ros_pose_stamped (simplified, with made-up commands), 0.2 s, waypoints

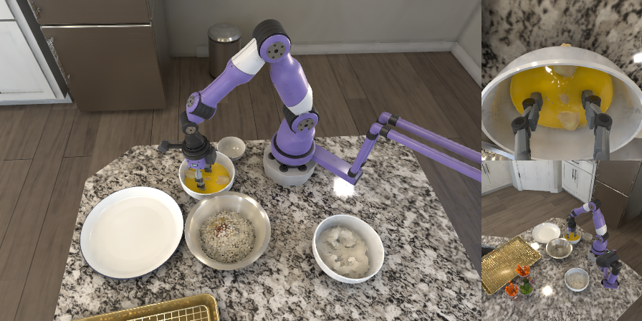R 208 -135 945, -6 12 -99, -89 -46 0, 46. Camera 565 249 1688, -50 -37 -79, -64 77 4
pose: {position: {x: 0.2082, y: -0.1349, z: 0.9446}, orientation: {x: -0.854, y: 0.516, z: 0.058, w: 0.036}}
gripper: {position: 0.0460}

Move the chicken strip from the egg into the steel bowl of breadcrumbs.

idle: true
